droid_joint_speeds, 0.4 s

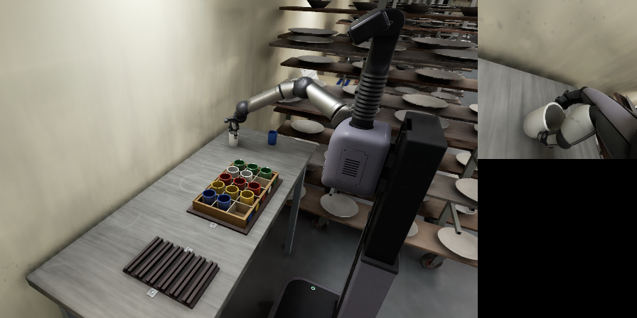R joints 113 33 30 66 -92 -47 84, 643 -326 65, 0 0 -100, 71 -71 -1, 42, tips 12 10 105, 20 65 105, 5 66 105, -8 34 53. Torso joints 770. Base. Camera 37 860 696, 37 -78 -50, -89 -45 4

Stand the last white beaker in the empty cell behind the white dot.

[0.30, 0.08, 0.09, 0.12, 0.08, -0.27, -0.18, 0.67, 0.002, 0.003, 0.000, -0.002, -0.004, -0.001, 0.000, -0.006, 0.000, 0.000, 0.000, -0.004, 0.000, 0.000, 0.000, 0.000]
